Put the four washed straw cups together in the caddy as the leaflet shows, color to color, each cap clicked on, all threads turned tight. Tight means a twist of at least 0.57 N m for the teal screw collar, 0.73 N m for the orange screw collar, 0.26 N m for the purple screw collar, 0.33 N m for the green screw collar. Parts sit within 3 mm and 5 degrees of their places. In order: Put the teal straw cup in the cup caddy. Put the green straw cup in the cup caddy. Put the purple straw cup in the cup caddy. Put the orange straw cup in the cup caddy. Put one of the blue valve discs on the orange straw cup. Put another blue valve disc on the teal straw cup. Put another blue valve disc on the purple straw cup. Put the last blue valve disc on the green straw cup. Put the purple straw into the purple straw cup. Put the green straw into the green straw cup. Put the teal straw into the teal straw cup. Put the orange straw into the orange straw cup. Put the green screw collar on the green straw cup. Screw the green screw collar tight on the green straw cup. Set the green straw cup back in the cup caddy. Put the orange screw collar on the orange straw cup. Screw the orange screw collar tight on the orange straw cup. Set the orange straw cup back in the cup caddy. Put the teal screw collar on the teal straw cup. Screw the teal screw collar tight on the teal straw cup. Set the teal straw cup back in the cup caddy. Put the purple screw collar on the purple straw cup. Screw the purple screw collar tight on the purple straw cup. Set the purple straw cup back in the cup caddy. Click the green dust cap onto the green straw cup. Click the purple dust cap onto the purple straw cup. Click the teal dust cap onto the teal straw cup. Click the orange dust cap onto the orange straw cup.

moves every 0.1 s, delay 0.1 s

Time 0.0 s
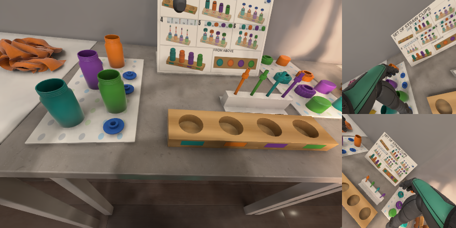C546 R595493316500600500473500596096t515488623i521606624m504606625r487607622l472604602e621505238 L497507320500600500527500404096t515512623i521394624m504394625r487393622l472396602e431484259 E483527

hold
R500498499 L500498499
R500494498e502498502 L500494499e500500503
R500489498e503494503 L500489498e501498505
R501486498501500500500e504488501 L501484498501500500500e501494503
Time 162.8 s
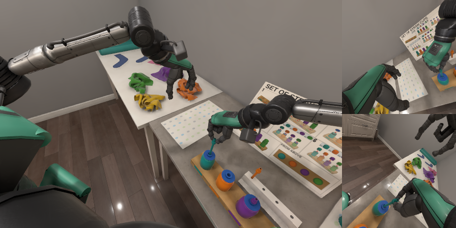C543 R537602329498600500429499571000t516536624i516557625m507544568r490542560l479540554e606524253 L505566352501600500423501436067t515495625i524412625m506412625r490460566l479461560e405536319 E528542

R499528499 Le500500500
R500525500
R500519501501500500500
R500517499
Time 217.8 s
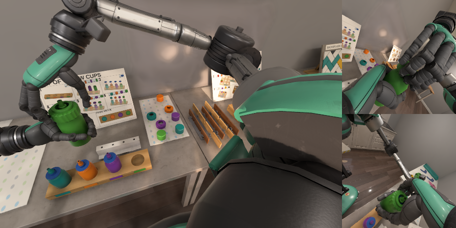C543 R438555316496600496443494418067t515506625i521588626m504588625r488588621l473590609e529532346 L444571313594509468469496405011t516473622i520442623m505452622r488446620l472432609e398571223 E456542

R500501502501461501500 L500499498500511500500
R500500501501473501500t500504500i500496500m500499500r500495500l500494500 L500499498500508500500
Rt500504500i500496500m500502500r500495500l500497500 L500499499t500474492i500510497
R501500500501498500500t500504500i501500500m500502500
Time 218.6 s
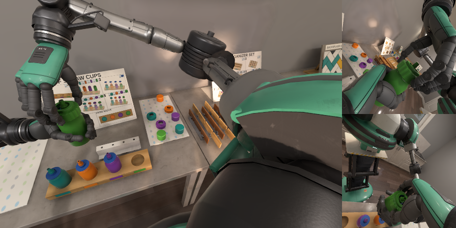C543 R438555317496600495489495401054t515516625i521583626m504586625r488580621l473582609e518534344 L444571311589509455455496411010t516473622i520442623m505452622r488446620l473433609e400569228 E456542

Rt502526494i499483498
Rt501519496i499485498m500490499r500497500l500497500
Rt500512498i499489499m501492499r500495500l500496500
R500499499500507500500t500508498i499491499m501494499r500498500e507498502 L501500500500498501500
R500500499499520499500t500506499i499493499 L501500500500494501500
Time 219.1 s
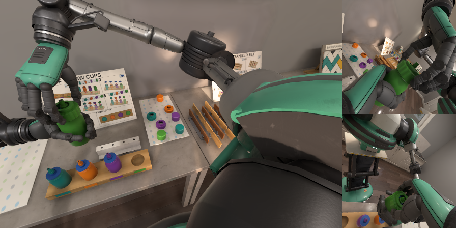C543 R438555316496600495488495401050t516518624i521581625m504584625r488578622l473578609e519533345 L444571312589508455456496410010t516473622i520442623m505452622r488446620l473433609e400570228 E456542

R500500498499533499500t500505500i499495500m500496500 L501500501500490500500t500475493i500510498m500503498r500502500e493503482
R500498497499542498500t500504500 L501498501501487500500
R500498497499547498500t500506500 L502499501501486501500
R499500497499550499500e536489501 L501500501501485501500m500501500r501504499
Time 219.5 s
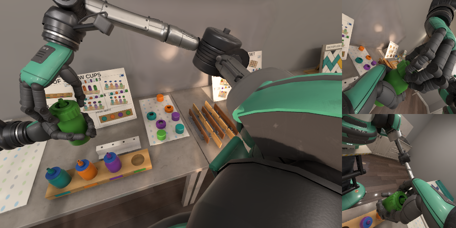C543 R438555315496600496440495420052t515516624i521581626m504584626r488578622l473577609e533532346 L444571313595509469470496405011t516473622i521440624m505453621r487445621l473433609e397571220 E456542

R498499498499550499500 L500499502501484501500
R498499499498549499500 L500499502501484501500
R497501499498549499500t500505499i499496499m500497499e510482497 L500501502501485501500
R496500499498549498500 L500499502501485501500
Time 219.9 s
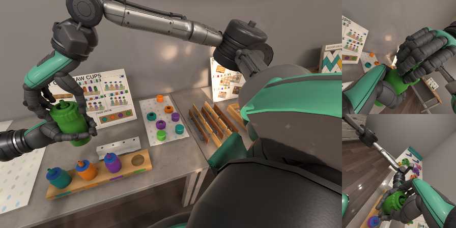C543 R437556315496600497404495473051t516516625i521581626m504583626r488578621l473577609e541528346 L445572315599510488488496401012t516473622i521440624m505452621r488446621l473433609e395573213 E456542

R496500499498550498500 L500499502501485500500
R496499500499550498500t500507499m500498500 L499499502501484500500
R496499500499549498500t500509499r500499500 L499499502501484501500
R497499501499549498500t500510499i500496500e460477490 L499499502501485501500
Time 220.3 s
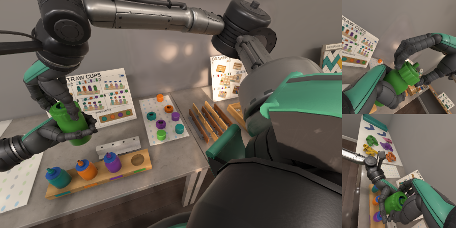C543 R436555315496600497411498545052t515514624i521580625m504582625r488577621l473577609e535519345 L445571317599511510510497401012t516473622i521440624m505452621r488446621l473433609e394573204 E456542

R497499502499545499500t500505500i500498500m500499500 L499499502501486500500
R498500501499539499500t501500500i499500500m500500499r500501500 L499500501501488500500
R499500501499527499500t501499500i500501500m500501500l500501500 L500500501501492501500
R500500501500512499500t501498500i500502500m500502500r500503500l500502500
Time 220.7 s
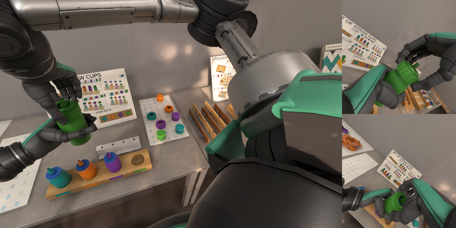C543 R435555315496600498458500591053t515514624i521580625m504583625r488577621l473577609e519512341 L444571319595511529529498404012t516473622i521440624m505452621r488446621l473433609e393572198 E456542

R501500500500496500500t501498500i500503500m500503500r500503500l500503500 L501499500500500500500
R501500499500480500500t500498500i500504500m500503500r500504500l500504500e518503506 L501500499500505500500
R502500498501467501500t500493500i500506500m500504500r500508500l500510500 L501500498500509500500
R503500498501458502500t500494500m500502500l500509500 L501500498499512499500e502503512
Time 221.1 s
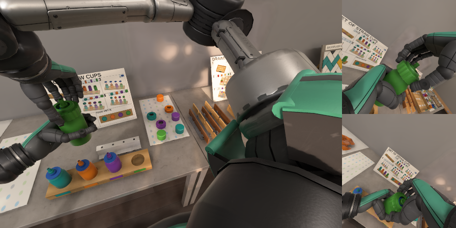C543 R435555315497600498455501589058t515511624i521583625m504586625r488581621l473580609e520511341 L444571319595512529529498404012t516473622i521440624m505452621r488446621l473433609e393572198 E456542

R504500499501452502500t500496500 L501500498499514499500
R504500500502450502500 L501499498500515500500
R503500500502451502500e532519505 L501499497500515500500
R503500500501451502500t500501500 L500499497499514500500
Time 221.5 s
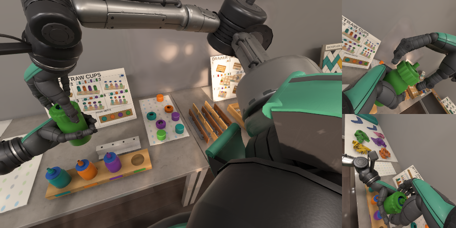C543 R436555315497600498409498541067t515506624i521587625m504588625r488587621l472589609e536520345 L445571317599511509509497400012t516473622i521440624m505452621r488446621l473433609e394573204 E456542

R503499501500451503500 L499499496499514500500
R502500501500451503500 L499500496500514500500
R502500502501451502500 L500499497500515499500
R502500503501451502500e478512502 L500499498499515499500
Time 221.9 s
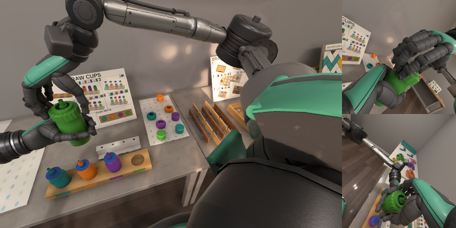C543 R438555315496600497408495461066t515507624i521587625m504588625r488587621l473589609e539529346 L445571314598510485485496401012t516473622i521440624m505452621r488446621l473433609e396573215 E456542

R501500503501451502500 L499500498500514500500
R501500502501451502500 L499500497500514500500
R500500501501455502500t500505500i500494500m500495500r500495500l500495500e462503496 L500499497500513500500
R500500501501461502500 L500499497499511500500
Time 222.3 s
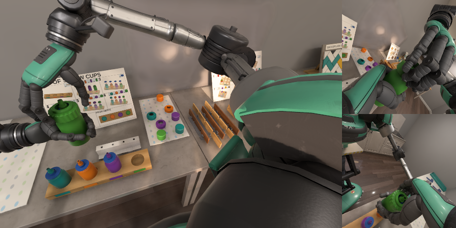C543 R438555316496600496451494413066t515507624i521587625m504588625r488587621l473589609e529532346 L444571312594509466466496406012t516473622i521440624m505452621r488446621l473433609e398571222 E456542

R500500501501473501500t500505500i500494500m500495500r500495500l500495500 L500500498499508500500
R500499501501488500500t500504500i500500501m500501500r500496500l500497500
Rt500504500i500498500m500499500r500496500l500497500
Rt500514499i500492500m500496500 L501499499501500500500
